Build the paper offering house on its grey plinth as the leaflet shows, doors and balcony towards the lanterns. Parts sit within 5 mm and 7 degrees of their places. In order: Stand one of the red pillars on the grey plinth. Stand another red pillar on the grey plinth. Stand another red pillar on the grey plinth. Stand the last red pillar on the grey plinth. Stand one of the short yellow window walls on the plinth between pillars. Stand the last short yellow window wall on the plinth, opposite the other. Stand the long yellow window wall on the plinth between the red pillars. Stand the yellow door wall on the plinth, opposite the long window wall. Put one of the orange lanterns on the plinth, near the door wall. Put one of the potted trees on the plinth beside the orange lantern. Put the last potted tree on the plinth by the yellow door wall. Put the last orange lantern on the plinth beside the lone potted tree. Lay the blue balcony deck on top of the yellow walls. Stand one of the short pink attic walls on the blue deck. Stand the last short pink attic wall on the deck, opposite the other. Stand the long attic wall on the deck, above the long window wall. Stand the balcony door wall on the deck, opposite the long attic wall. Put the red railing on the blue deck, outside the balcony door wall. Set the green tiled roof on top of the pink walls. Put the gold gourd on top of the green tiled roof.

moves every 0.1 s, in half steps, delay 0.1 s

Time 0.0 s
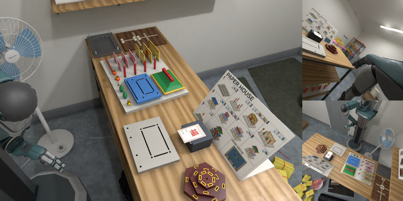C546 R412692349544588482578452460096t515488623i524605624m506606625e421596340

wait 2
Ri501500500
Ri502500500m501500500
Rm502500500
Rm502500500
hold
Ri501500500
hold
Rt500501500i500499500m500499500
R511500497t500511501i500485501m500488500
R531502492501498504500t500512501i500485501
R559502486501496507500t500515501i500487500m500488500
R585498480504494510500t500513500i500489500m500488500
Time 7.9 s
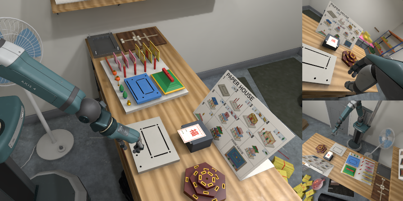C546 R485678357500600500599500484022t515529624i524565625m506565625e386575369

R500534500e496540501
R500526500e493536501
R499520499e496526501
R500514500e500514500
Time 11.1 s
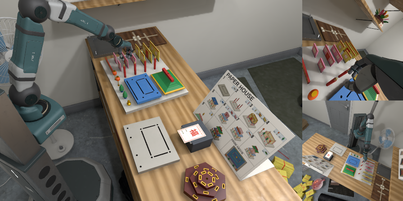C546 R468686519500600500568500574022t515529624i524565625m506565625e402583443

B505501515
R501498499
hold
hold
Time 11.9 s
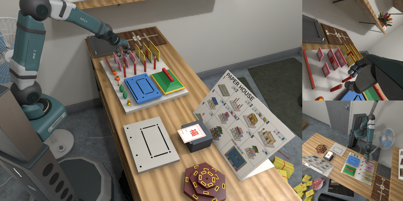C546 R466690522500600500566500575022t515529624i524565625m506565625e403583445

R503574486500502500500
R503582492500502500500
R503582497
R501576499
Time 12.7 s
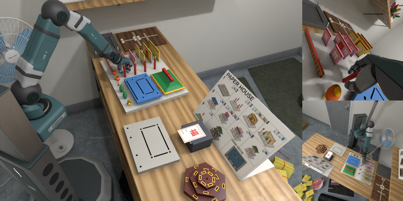C546 R467717520500600500567500574022t515529624i524565625m506565625e414594457

hold
R500500500
Rt500505500i500495500m500496500
hold
Rt500505500i500494500m500496500
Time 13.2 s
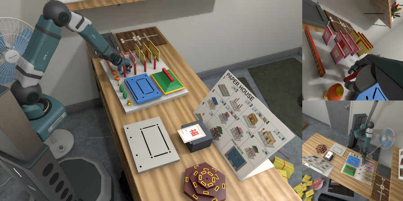C546 R467718520500600500567500574017t515531624i524563626m506564625e415595457

Rt500504500i500495500m500496500
Rt500504500i500496500m500496500
Rt500501500i500499500m500498500
Rt501503499i500498499m500499499
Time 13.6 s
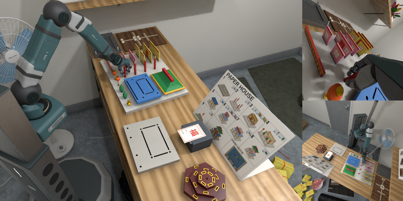C546 R467718520500600500567500574008t515535624i524558626m506559625e414595457

Rm500500499
Rt500504499i500497499m500499499
Rm500498500
hold
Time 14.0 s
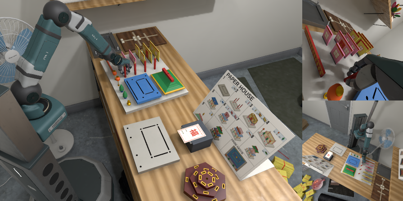C546 R467718520500600500567500574007t515536624i524557625m506559625e414595457

hold
hold
R500484500
R500466497
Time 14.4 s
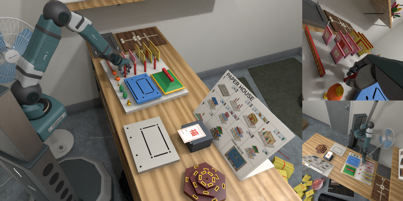C546 R467718520500600500567500574007t515536624i524556625m506559625e414594456

R506446486500504500500
R513436470500506500500
R526442443500512500500t501504499m500498499
R537456418500518500500
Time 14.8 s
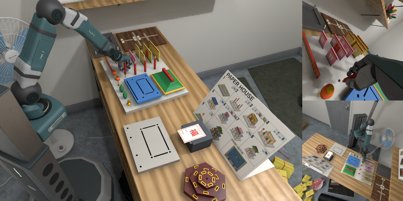C546 R469706515500600500570500572007t515536624i524556625m506559625e410587448

R544472403500522500500i499498500
R547488397499524501500
R548498395499524501500i499497499
R550504394499524499500m500498499
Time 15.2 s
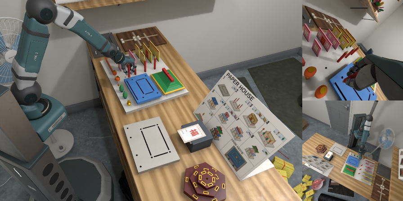C546 R477701495500600500581500559007t515536624i524556626m506559625e409583438

R548506393499524499500
R548508393500526500500
R550508391500526500500
R550510391497526500500
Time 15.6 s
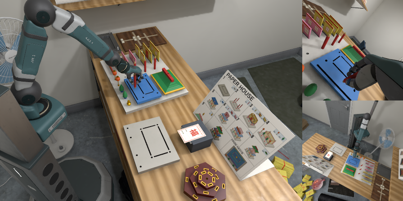C546 R487702474500600501590500543006t515536624i524556625m506558625e412583431

R550510391497524500500
R550508391499526499500
R548508390499526499500
R548508390500526500500
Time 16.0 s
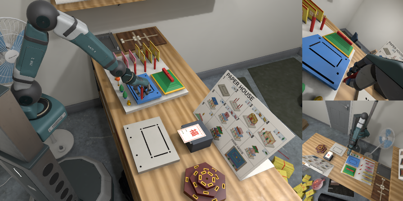C546 R497704452500600501597500526006t515536624i524556625m506558625e416584425

R548510390499524501500
R548508390499524499500
R547508388499524499500
R547508388499522499500
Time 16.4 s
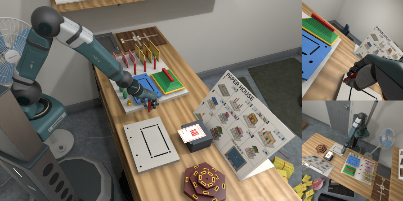C546 R506706430500600501600500508006t515536624i524556625m506558625e422586418

R547510391499522499500
R547510391500522500500
R547510391500520500500t500505498i500498499
R546510390499518499500
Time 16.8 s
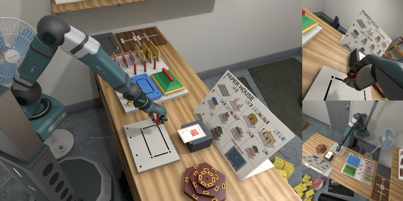C546 R516708408499600501600501492006t515536624i524556625m506558625e428591410

R544514394499518499500
R541518400499516499500
R533522422499512499500
R521520448500508500500
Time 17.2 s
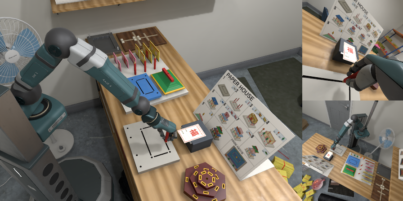C546 R525711387500600500598500479006t515536624i524556625m506559625e435598402

R510512473
hold
R499502496499500499500
hold
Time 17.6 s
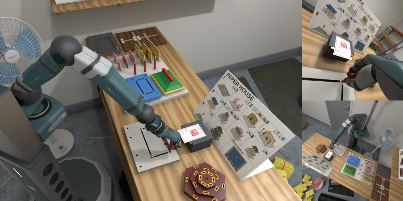C546 R527713383499600500597501477006t515536624i524556625m506559625e436600400

hold
R500500503497498497500
R500500503496496496500
R500500503496496496500
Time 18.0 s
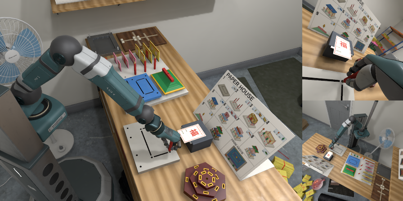C546 R527713382501600499597499478006t515536624i524556625m506559625e436599401

R500502503496494496500
R500502503496494496500
R500502503496496496500
R500504503497496497500
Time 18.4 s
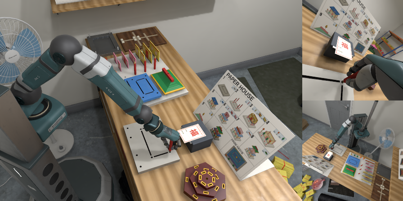C546 R527714383504600496598495481006t515536624i524556625m506559625e436599401

R499508501
R500510500500500500500
R500514500
R500516500
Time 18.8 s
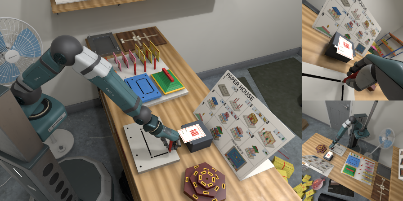C546 R527715383505600495598494483006t515536624i524556625m506559625e437600401

R500514500
R500508500
hold
hold
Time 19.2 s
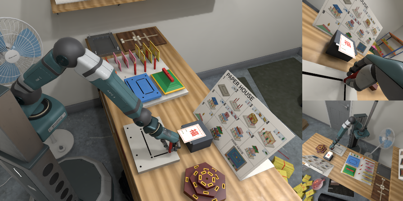C546 R527718383505600495598494483006t515536624i524556625m506559625e438602401

Rt500503500i499499500
Rt500501500i500499500m500499500
Rt500499500i500501500m500501500
Rt500497500i500503500m500503500
Rt500495500i500505500m500506500
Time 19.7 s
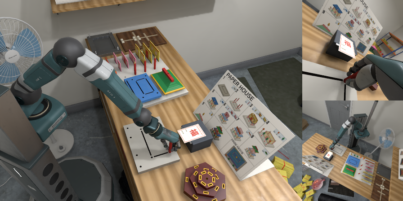C546 R527718383505600495598494483008t515535624i524557625m506559625e438601401

Rt500493500i500508500m500507500
Rt500495500m500504500
hold
R500496500
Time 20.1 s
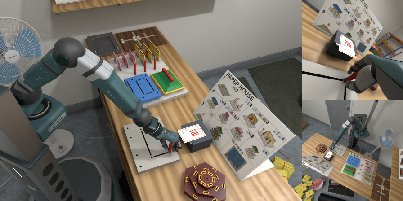C546 R527718383505600495598494483021t515529624i524564625m506566625e438602401

R500480500
R500458500
R500434500
R499420501
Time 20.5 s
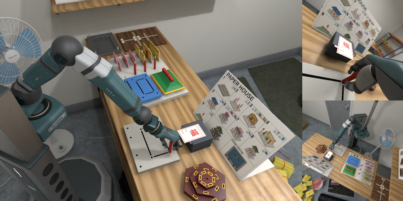C546 R527712383505600495598494483022t515528624i524565625m506566625e434597401

R493418516500498500500
R487430535501494501500
R481454566501488501500
R474476593501484501500
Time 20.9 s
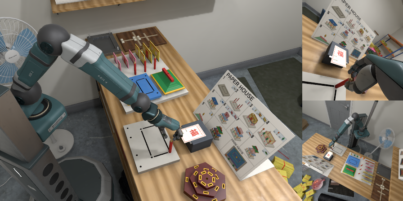C546 R525696388505600495599494485022t515528624i524565625m506566625e425589406

R469490605501482501500
R466496607501482501500
R467498609501480501500
R467500612501480501500
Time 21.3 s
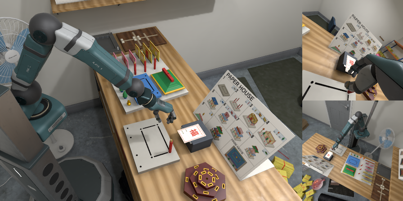C546 R519694410505600496600495499022t515528624i524565625m506566625e420585413

R467500612501480501500
R467500612501478504500
R467498612500478503500
R466500613501478501500
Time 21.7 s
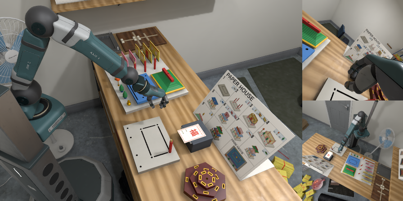C546 R512694432504600497599496514022t515528624i524565625m506566625e416583420

R466500613501478501500
R467500612501478501500
R466500613501478501500
R466500613501478501500
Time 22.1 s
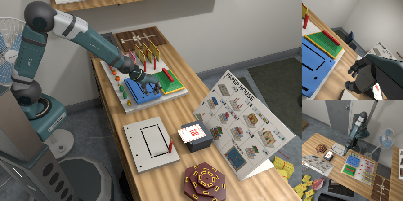C546 R505694455504600498595497531022t515528624i524565625m506566625e414583426

R466500613501478501500
R466500613501478501500
R466498613501478501500
R464498612500480503500
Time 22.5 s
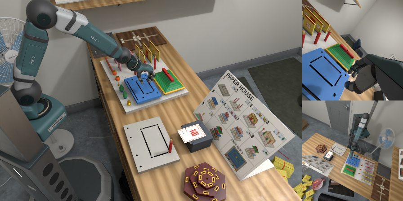C546 R498694478503600499589498546022t515528624i524565625m506566625e413584434

R464500612500480503500
R464500612501480501500
R464502612501480501500
R463502610501480501500
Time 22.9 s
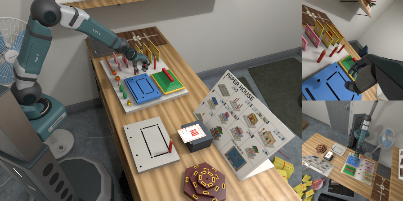C546 R491693501501600500581499559022t515528624i524565625m506566625e413587442

R464506609501482501500
R466510602501484501500
R473514581501488501500
R481516552501492501500
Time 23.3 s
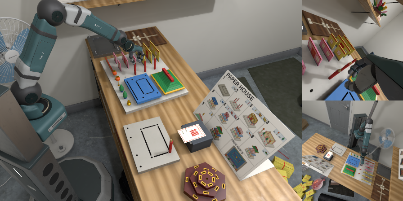C546 R484695522500600500572500569022t515528624i524565625m506566625e414591452

R490512527
R496504510
hold
hold
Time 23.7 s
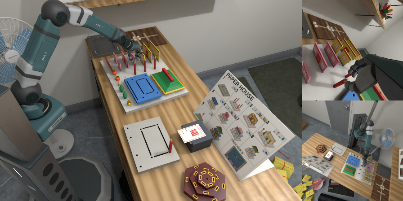C546 R483697527500600500571500571022t515528624i524565625m506566625e415593454

R499516499
R497534497
R499554499
R500566500
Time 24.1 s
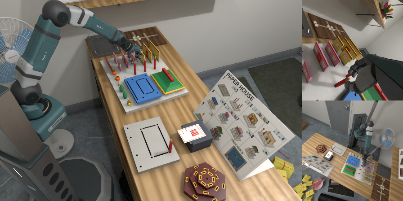C546 R482702527500600500571500571022t515528624i524565625m506566625e417595456

R500568500
R500560500
R499546499
R499532499
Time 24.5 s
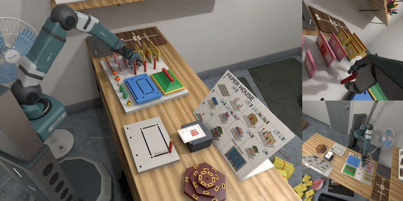C546 R482715527500600500571500571022t515528624i524565625m506566625e421601460

R500516500
hold
hold
Rt500504500i500496500m500496500
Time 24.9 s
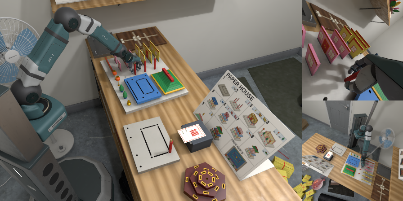C546 R482718527500600500571500571022t515528624i524565625m506566625e421602461

hold
Rt500504500i499495500m500496500
Rt500503500i499495500m500495500
Rt500503500i500495500
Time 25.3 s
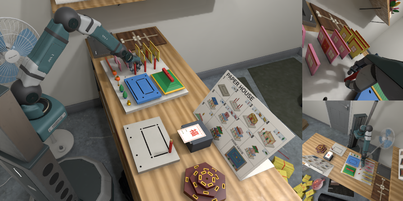C546 R482718527500600500571500571013t515533624i524560625m506561625e421602461

Rt500503500m500495500
Rt500503500
Rt500501499m500499499
Rt500504498i499498499
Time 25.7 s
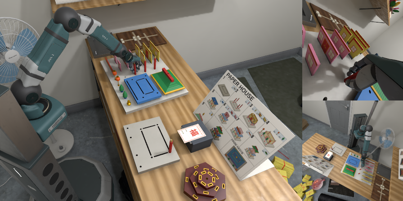C546 R482718527500600500571500571008t515534624i524557625m506558626e421602461

Rm500499499
Rt500505499i499497499m500497499
Rt500502500i500498500
hold
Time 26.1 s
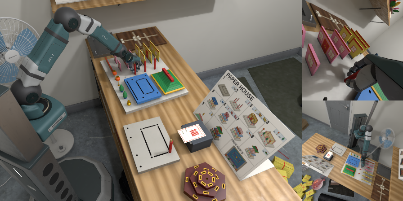C546 R482718527500600500571500571007t515535624i524556625m506558625e421602461

R500498500m500498500
R500484500
R500468497
R504450487500502500500
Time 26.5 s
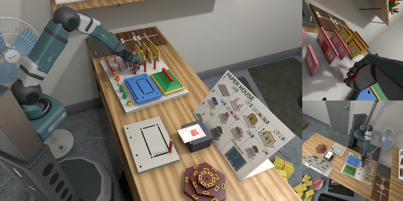C546 R482715527500600500571500571007t515534624i524556625m506558626e420601459

R510438473500504500500
R517440443500510500500
R524452417500514500500
R530470402500518500500
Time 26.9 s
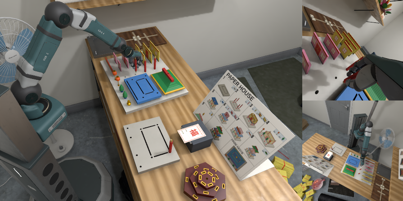C546 R486703516500600501575499566007t515534624i524556625m506558626e417592450

R533486397499518501500t501505499
R534496395499520501500m500497498
R534502393499520501500
R536504391500522500500i499498499
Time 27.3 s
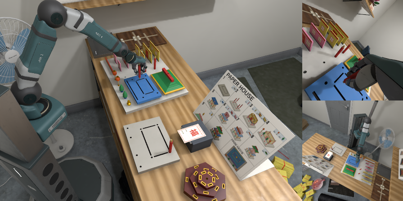C546 R492702494500600500584500554006t515535624i524556625m506557625e416588441

R536506391500522500500m500497499
R536506391500522500500
R536506391497522500500
R534508390497522500500
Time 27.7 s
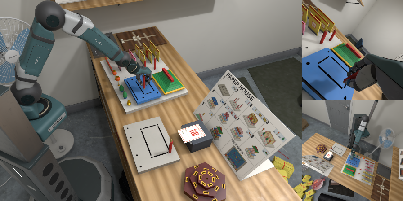C546 R499703472500600500592500539007t515535624i523556625m506557625e418586433

R533508391500522500500
R533508391500524500500
R534508390500524500500
R534512390499522499500
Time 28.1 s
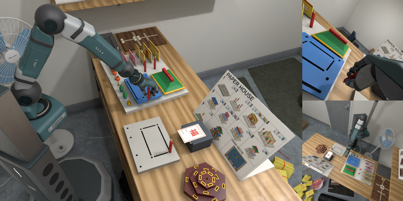C546 R506704450500600501597500522007t515535624i523556625m506557625e421587426

R533514391499522499500
R531520395499522501500
R529528404499520501500
R521534428499514499500
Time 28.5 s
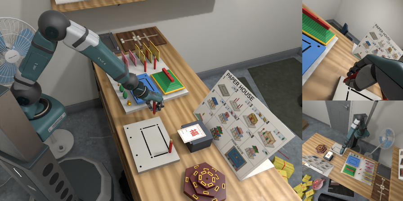C546 R512709429499600500600501507007t515535624i523556625m506557625e426589419

R513534456499508499500
R506520477t499504499i500499500m500498499
hold
R500500497
